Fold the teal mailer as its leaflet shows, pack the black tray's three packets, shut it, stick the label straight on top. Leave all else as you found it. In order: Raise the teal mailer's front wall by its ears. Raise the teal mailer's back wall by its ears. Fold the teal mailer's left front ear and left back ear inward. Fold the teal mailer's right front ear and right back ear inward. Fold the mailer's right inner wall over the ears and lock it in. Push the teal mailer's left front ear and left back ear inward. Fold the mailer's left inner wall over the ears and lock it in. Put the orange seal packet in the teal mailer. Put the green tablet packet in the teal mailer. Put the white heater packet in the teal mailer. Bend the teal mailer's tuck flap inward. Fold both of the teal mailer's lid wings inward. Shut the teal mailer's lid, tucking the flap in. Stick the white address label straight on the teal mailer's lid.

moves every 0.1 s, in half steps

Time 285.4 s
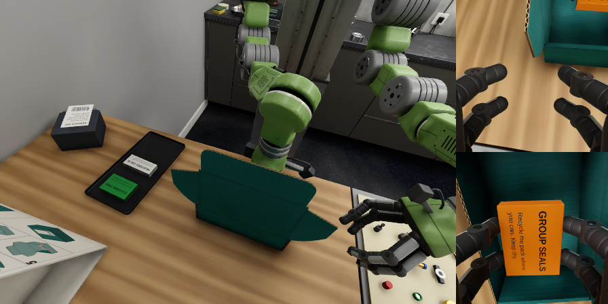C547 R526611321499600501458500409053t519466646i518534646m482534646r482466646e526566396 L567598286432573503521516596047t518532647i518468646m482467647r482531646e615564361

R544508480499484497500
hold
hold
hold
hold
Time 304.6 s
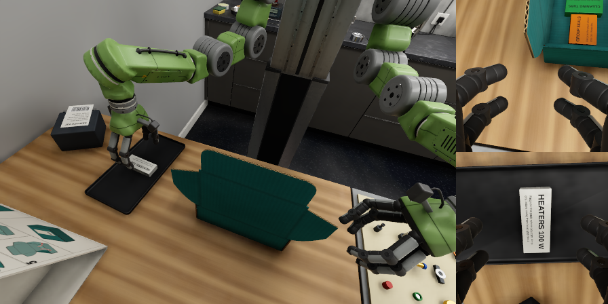C547 R443618355500600499459499409093t519445647i518554647m482554647r482446647e493571412 L567598286432573503521516596047t518532647i518468646m482467647r482531646e615563361

hold
R494524498502500501500t500506500i500496500m500495500r500505500
R491548495t500512500i500491500m500490500r500510500
R493558496i500490500m500489500r500511500e494530494
R496554499t500508500i500490500m500489500r500511500e497530497 Le499492497
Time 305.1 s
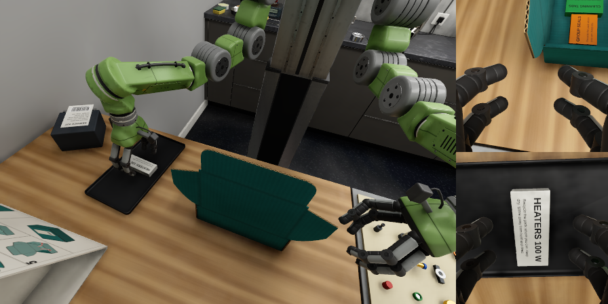C547 R442628354500600500459500409074t519456647i518546647m482545647r482455647e492575411 L566598286432573503521516596047t518532647i518468646m482467647r482531646e615564361

R499540502500500500500i500489500m500489500r500511500e501522498
R501522503t500503500i500489500m500490500r500510500e500512500 Le499492497
R503510505t500504500i500496500m500495500r500505500
Rt500504499i500495499m500496499r500504499
Rt500505499
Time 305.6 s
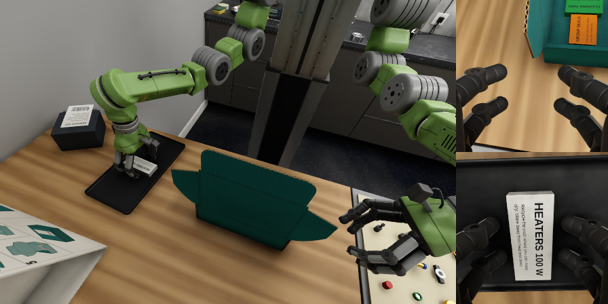C547 R442632354500600500459500409057t519462647i518535647m482534647r482465647e492578412 L567598286432573503521516596047t518532647i518468646m482467647r482531646e615563361

R502500501t500505500m500498500r500502500
Rt500503499i500495499m500494499r500505499
Rt500504500i500496500m500496500r500504500
Rt500508500i500491500m500491500r500509500
Rt500511501i500491501m500496501r500509501
